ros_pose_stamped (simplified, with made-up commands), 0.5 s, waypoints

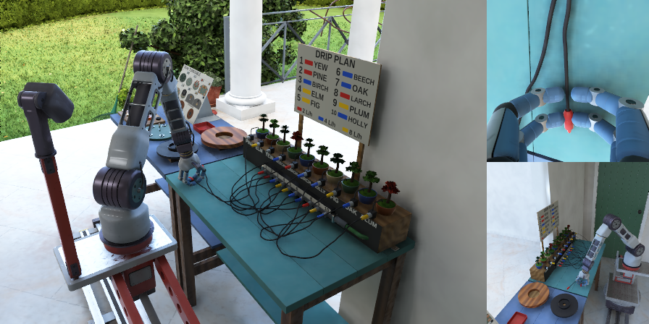R 603 -418 0, 2 -21 -98, -9 97 -21, 7, tips 19 -11 131, 18 12 130, -18 12 131, -18 -12 131. Base. Camera -831 299 915, 73 -50 -46, -56 -83 0
pose: {position: {x: 0.6028, y: -0.4176, z: 0.0000}, orientation: {x: -0.044, y: 0.994, z: -0.104, w: 0.007}}
gripper: {position: 0.0072}
thumb: {thumb_x: 0.0188, thumb_y: -0.0114, thumb_z: 0.1305}
index: {index_x: 0.0184, index_y: 0.0118, index_z: 0.1304}
middle: {middle_x: -0.0184, middle_y: 0.0125, middle_z: 0.1305}
ring: {ring_x: -0.0184, ring_y: -0.0120, ring_z: 0.1308}
base: {forward: 0.0000, left: 0.0000, turn_left: 0.000}

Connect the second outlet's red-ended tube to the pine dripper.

pose: {position: {x: 0.6027, y: -0.4186, z: -0.0022}, orientation: {x: -0.051, y: 0.993, z: -0.107, w: 0.008}}
gripper: {position: 0.0004}
thumb: {thumb_x: 0.0189, thumb_y: -0.0046, thumb_z: 0.1307}
index: {index_x: 0.0184, index_y: 0.0031, index_z: 0.1304}
middle: {middle_x: -0.0184, middle_y: 0.0135, middle_z: 0.1305}
ring: {ring_x: -0.0184, ring_y: -0.0136, ring_z: 0.1305}
base: {forward: 0.0002, left: 0.0001, turn_left: 0.000}
